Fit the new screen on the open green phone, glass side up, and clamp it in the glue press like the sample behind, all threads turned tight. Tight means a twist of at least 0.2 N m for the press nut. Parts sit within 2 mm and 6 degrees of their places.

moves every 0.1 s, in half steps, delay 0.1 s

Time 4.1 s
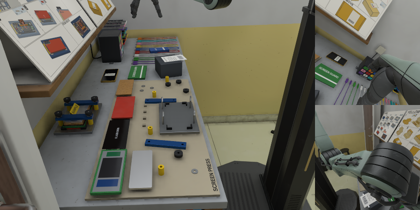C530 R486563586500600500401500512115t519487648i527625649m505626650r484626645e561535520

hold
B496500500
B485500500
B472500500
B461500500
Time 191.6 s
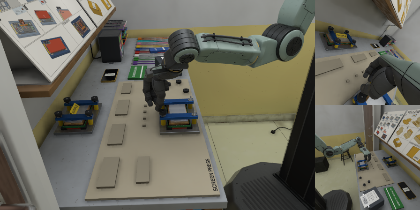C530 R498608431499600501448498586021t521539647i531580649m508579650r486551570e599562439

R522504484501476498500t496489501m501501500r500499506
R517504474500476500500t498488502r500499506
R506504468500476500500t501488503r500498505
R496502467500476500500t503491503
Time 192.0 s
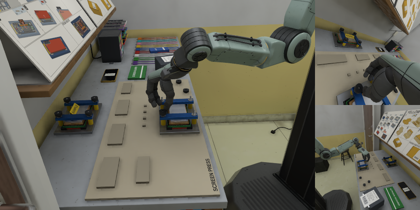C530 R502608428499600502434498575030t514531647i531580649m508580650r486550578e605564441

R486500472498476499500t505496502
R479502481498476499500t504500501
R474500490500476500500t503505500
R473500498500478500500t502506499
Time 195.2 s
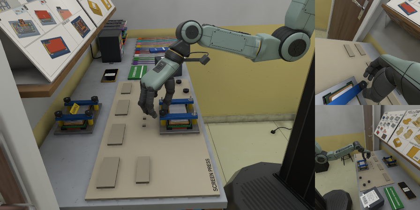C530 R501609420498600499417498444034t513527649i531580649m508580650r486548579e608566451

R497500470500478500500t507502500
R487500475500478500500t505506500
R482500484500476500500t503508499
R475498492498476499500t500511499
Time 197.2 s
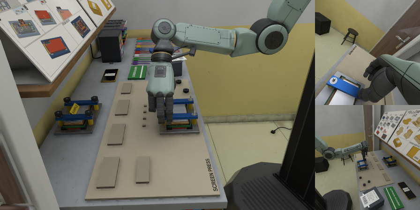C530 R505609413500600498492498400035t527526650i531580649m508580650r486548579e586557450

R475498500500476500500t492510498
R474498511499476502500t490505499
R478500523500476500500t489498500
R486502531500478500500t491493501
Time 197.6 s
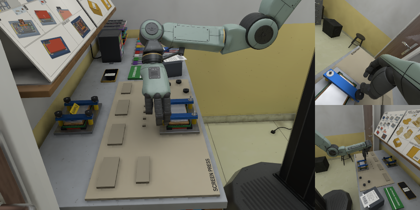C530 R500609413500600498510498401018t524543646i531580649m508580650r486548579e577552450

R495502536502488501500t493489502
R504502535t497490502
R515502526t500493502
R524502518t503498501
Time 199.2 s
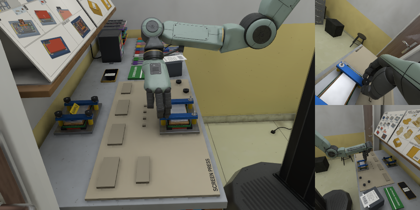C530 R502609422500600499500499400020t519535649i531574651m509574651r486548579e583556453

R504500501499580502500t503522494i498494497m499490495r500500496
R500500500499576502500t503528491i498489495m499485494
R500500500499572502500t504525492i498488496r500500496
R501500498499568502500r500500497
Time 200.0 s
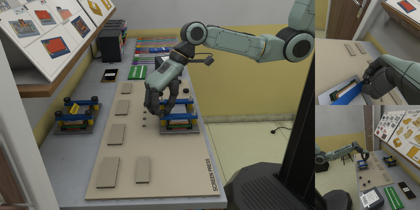C530 R503610422499600499408499461014t518539648i531572649m508573650r486549572e615567450

R498500499500556500500t504517495i498493498r500501497
R497500501500558500500r500501497
R497500501500558500500r500501498
R499500502500558500500t505521493i498491497m500489495r500502499
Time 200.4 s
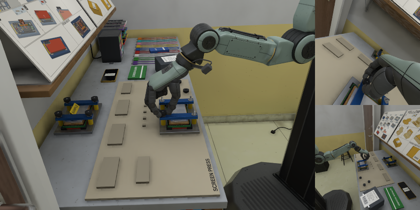C530 R503610422498600500400498504015t517539648i531572650m508574650r486550568e616567448

R499500502500560500500t506524491i498490496m500487494
R499500502500564500500t507525491i498489496
R499500502501570498500i498490496
R499500502501574498500t509525491m499486494
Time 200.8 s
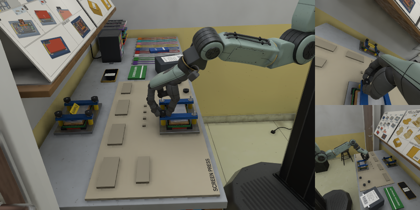C530 R503610421498600500413498549014t516540648i531572649m508574650r486552568e610565443

R499500502503578499500
R499500502501580498500
R499500502501584498500
R501500503501576498500
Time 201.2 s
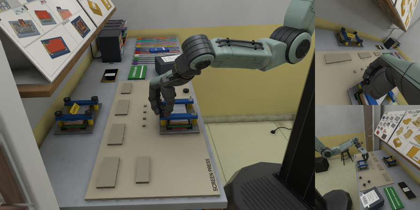C530 R503610421498600501455498590014t515540648i531571649m508574650r486552568e595559434

R501498503501544498500t511525491
R503498503
Rt515525491
hold
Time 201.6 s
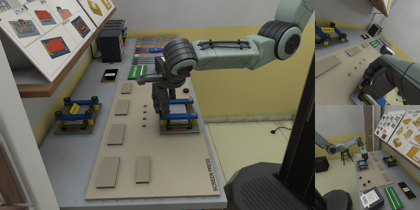C530 R502609421499600502481498598014t512540647i531571649m509575650r486552568e590556431

Rt510517495i498493498m499490496
Rt501504499i500498499m500498499
R499500502498498499500t498500500i500499500m500501500
R499500502500492500500t499500500i500500499m500502500
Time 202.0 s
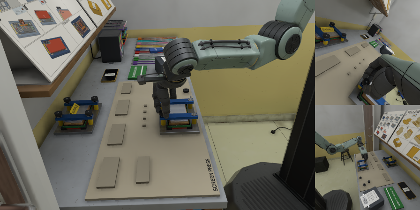C530 R503609421499600502481498598015t514539648i532573649m508574650r486552568e590556431

R500500500500480500500t500500499i500501500
R502500501500452500500t500500499m500502500
R502500501500430500500t500497499i500503500m500504500
R502500501500422500500t503494500i499506500m500505500r500498504
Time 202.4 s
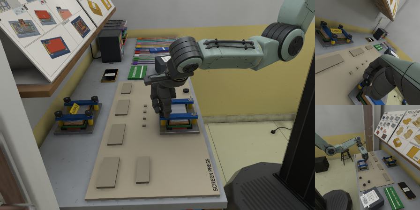C530 R503610422499600502456498590019t513537647i532574649m508576650r486552568e599561436

R502500501500422500500t505494501i499507501r500497507
R502500501499426502500t505497501i499504501m500501500r500497508
R500500500499430502500t504500501r500499507
R500500500499434502500r500499505
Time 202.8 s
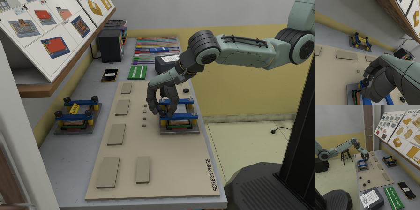C530 R503609422499600501417499556031t517531648i531581650m508581650r486549574e609565442

R500498500497438501500
R502500501497440501500r500500502
R500500500499450502500
R500498500499474502500
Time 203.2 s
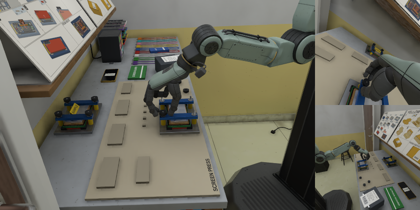C530 R503609422499600501401499511029t519532649i531580650m508580650r486548579e616567448

R500500500
hold
hold
R500500500t500502500i500497500m500497500
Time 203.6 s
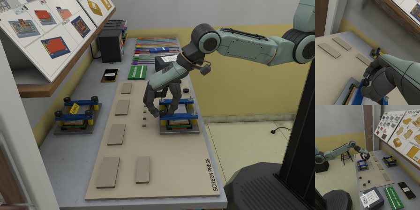C530 R503609422498600500400498499029t519532649i531580650m508580650r486549580e616567449

Rt500504500i500495500m500494500
Rt500504500i500495500
Rt500504500i500495500m500494500
Rt500504500i500495500m500499500
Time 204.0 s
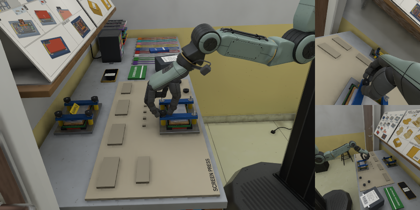C530 R503609422498600500400498499020t519536649i531575650m508575650r486549580e616567449

Rt500499500i500494500
Rt500502500i500498500m500497499
Rt501515495i499493497m499490496r500500498
Rt503527491i498488495m499485494r500500496
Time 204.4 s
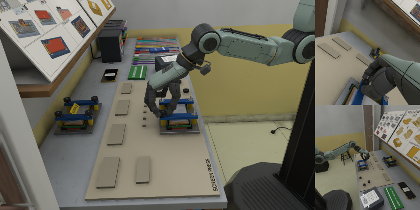C530 R503609422498600500400498500018t519536649i531573651m508574650r486549580e616567449

Rt503525491m499487494
Rm499487495r500500496
Rt502523492r500500497
R500500500500502500500r500500497
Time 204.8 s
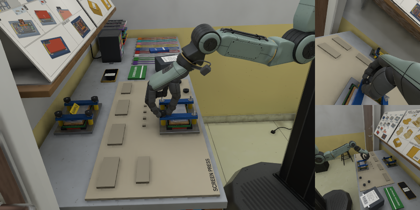C530 R503609422498600500400498500014t520539648i532572650m507572650r486549574e616567449

R500500500500508500500i497488496m500488495r500501497
R500500500500518500500
R501500498501534498500m500489495r500501497
R501500498501550498500
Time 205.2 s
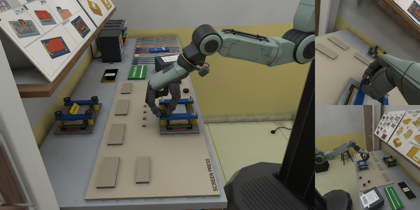C530 R503609422498600500401498510014t518539648i531572650m508572650r486550571e616567448

R500500500500558500500t505523492r500501497
R499500502500564500500t507524492m499486494
R501500503500568500500t510527490i497488495m499484492r500501498
R501500503501572498500t513530489i497487495m499481492r500501499
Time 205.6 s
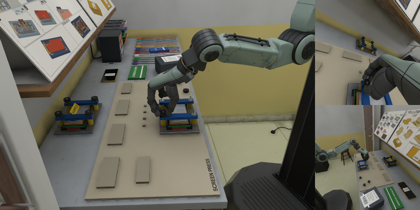C530 R503610421498600501419498558013t511540647i531569649m508574650r486551568e609565442

R503500505501576498500t515532487i497486494m499480490
R503500503501578498500t518532487
R503500503501580498500t519532487i496487495
R503500503499570497500
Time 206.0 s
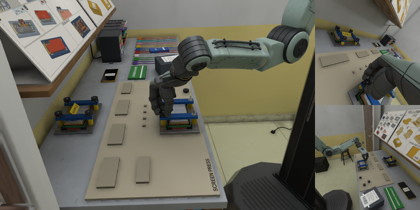C530 R502610421498600502464498593012t509541647i532569649m507574650r486551567e595559433

R503498503499540497500t521532487
R498498499i496482492m500487494
R498498499
R498498499501502498500t521531487i496481492
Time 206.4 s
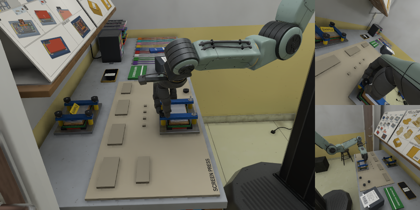C530 R503610422499600502481498598009t510542646i532571650m506569648r486551567e590557431

hold
Rt522531487i495481492
Rt515521493i496487495m500492496
Rt504505499i499497499m500498499
R498498499498502499500t500499500i500501500m500501500
hold
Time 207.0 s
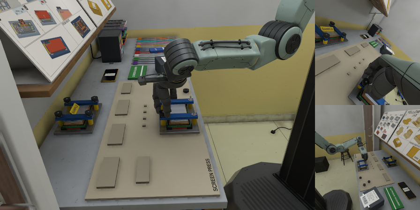C530 R503610422499600502481498598011t510541647i533572650m506570649r486551567e590557431

Rt501499500i500501500m500501500
Ri500501500
Rt502497500i500504500m500503500
R498500499t506492501i500508500m500509500r500498504
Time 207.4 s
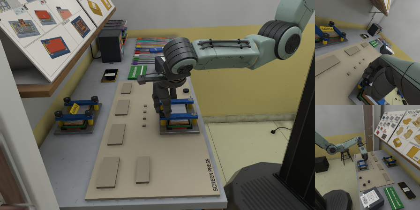C530 R503609422500600502482498598016t510538647i533574650m506572649r486551567e590556431

Rt509487501i498511499m501514500r500499506
Rt508490502i498508500r500499506
Rt504495501m502505501r500499507
Rr500499506
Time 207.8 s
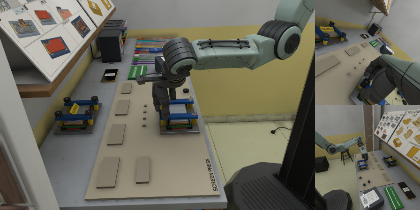C530 R503609422500600502482498598039t518527648i531584650m507585649r486550574e589556431

Rr500499505
Rt501501500
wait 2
Rt500502500i499498500m500497500
R500500500500498500500t500504500i499495500m500496500
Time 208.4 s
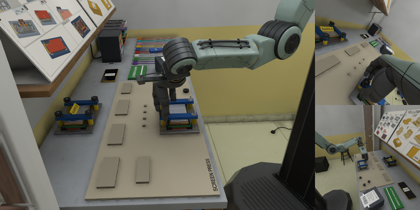C530 R503610422500600502482498598038t519528648i531585650m508585650r486549579e589556431

R500500500500492500500
R500498500500484500500i500499500
R500500500500460500500t501510498i500496499m500495498r500500498
R500500500500436500500t500501500i500499500m500499500r500500501
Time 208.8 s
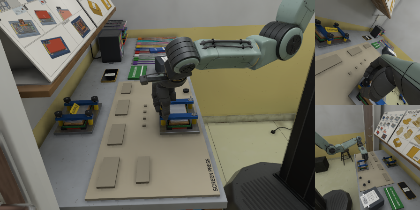C530 R503609421500600501471499596030t520531648i530581650m508581650r486549579e591557432

R502500501499426502500t500503500i500497500m500498500r501500500
R503500503499426502500t499496501i500501501m500502501r500500501
R501500503499428502500
R500500500499432502500
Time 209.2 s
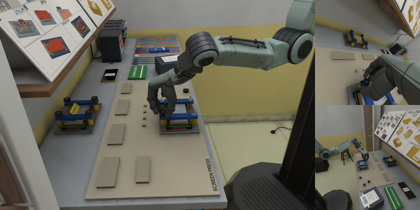C530 R503609422499600501421499561027t520533648i530579650m508579650r486549579e608565442

R500500500499436502500
R502500501499438502500
R501500503499442502500
R499500502498446499500
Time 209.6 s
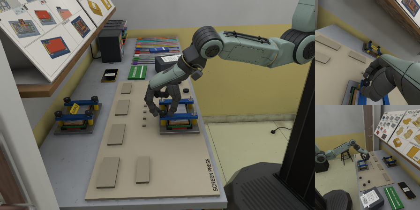C530 R503609422498600501401498517028t519532648i530580650m508580650r486549580e615567447

R499500502498448499500
R500500500499448502500
R500500500499450502500
R499500502500454500500
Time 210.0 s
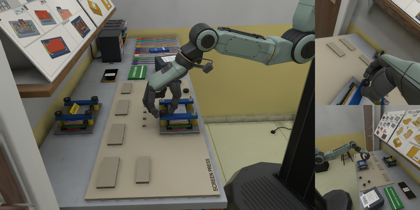C530 R503609422498600500403498477028t519532648i530580650m508580650r486549580e616567450

R499500502500472500500
R499500502498490499500
hold
hold
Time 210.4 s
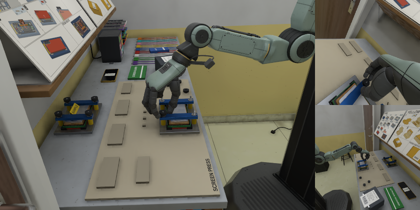C530 R503609422498600499407498464028t519532648i530580650m508580650r486549580e614567450

hold
Rt500501500i500497500m500498500
Rt500505500i500494500m500495500
Ri500494500
Rt500504500i500494499m500495500
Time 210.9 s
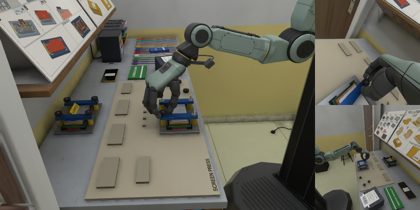C530 R503609422498600499407498465021t519536648i530575650m508576650r486549580e614567450

Rt500504500i500493499m500495500
Rt501506499i500495499m500497499
Rt502520494i498490497m499491496r500500497
Rt504533486i497484493m499485492
Rt504535485i497482493m499484492r500500496
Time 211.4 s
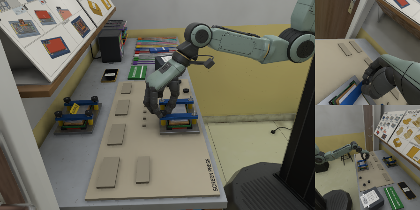C530 R503609422498600499407498465016t520538648i531572650m508574650r486549578e614567450

R500500500500502500500t504535485i497480492m499483492r500500497
R500498500500504500500r500500497
R501498498500506500500r500500497
R499498497500514500500r500501497
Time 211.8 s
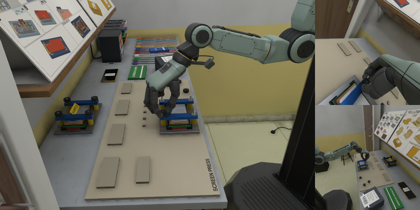C530 R503610422498600499406498467013t520540648i532572650m508572649r486549574e615567450

R501498498500530500500
R500500500500548500500r500501497
R500500500502556501500
R500498500502556501500t508534485r500501497
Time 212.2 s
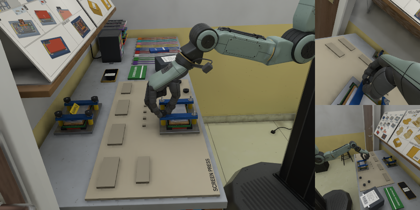C530 R503610422498600499400498494012t515540648i532570649m508573649r486550571e616567449

R499500502500560500500
R499500504500564500500t514534486i495484494m499481492r500501498
R501498504501568498500
R501500504501572498500t520534486i496487494m499479490r500501499
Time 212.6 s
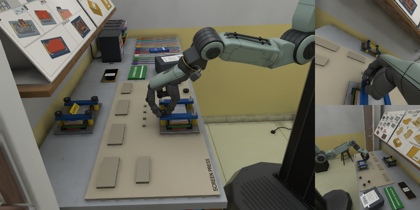C530 R503610421498600500411498545011t506542646i531567649m508576650r486551568e612566444

R502500507501576498500t523534486
R502498501499580497500t524534486i496484493m498482491
R501498498501584498500t525533486i495481492
R499498496501586498500t516531487i495482493m498486493
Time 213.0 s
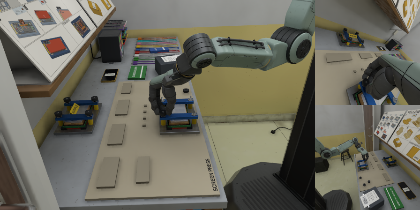C530 R504610423498600501452498588002t508546645i531572650m507562645r486552567e599561436

R492496491501568498500t515531487i496478492m500492497
R492496491499534497500
hold
hold
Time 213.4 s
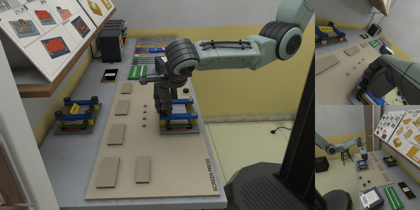C530 R504610422499600502482498598000t505549644i533571650m507564646r486552567e591557431

R494498494499500497500
hold
hold
R494496494t512487502i501507500m501508500
Rt512481502
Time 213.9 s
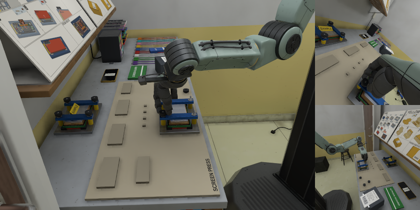C530 R504610422499600503482497598000t505549644i533571651m507564646r486552567e590557431

Rt513481502i500507500m502508499
Rt511479501i501508500m502507499
Rt510489501i501504500m502508499
Rt510499501i501501500m500509500
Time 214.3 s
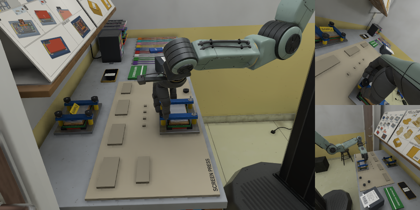C530 R503609421500600502482498598029t519528646i534579651m509574645r486552567e589556431

Rt510506501m499512502
Rt511504501i497500500m497506504
Rt511500501i496501500m497500503
Rt511498500i496501499m497497502
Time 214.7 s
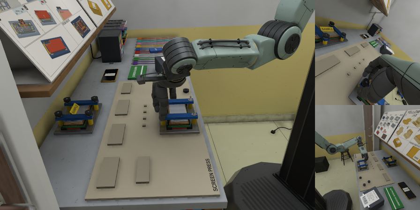C530 R503609421500600502482498598038t533527648i533581651m508586648r486552567e589556431

Rt508499500i496501500m498497501
Rt505499500i497501500
Rt485501501i497501500m500498501
Rm500498500
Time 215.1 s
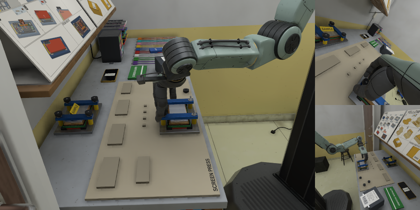C530 R503609422500600502482498598038t543525648i529582650m505583650r486552567e589556431

hold
Rm500499500
hold
hold
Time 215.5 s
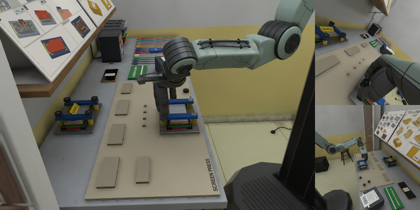C530 R503609422500600502482498598036t527526649i527582650m505581650r486552567e589556431

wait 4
R498500499500494500500
R496500499500484500500
R498500499500460500500
R500500500499438502500
